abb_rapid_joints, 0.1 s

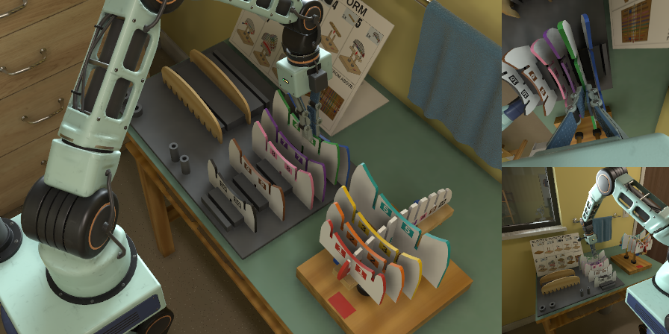R joints -31 46 -26 90 9 50 96, 566 68 142, 0 -21 -98, 100 0 0, 5. Torso joints 378. Base. Camera -65 -584 1195, 36 49 -80, 80 -60 -1
MoveAbsJ [-31.0,46.5,-25.9,89.6,8.9,50.1,96.3], vmax, fine, tool0;
g_MoveTo 5.1;
Set_torso [378.1];
Set_base [0.0,0.0,0.0];

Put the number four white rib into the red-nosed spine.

MoveAbsJ [-31.8,42.1,-27.3,88.3,7.5,55.6,96.3], vmax, fine, tool0;
g_MoveTo 0.0;
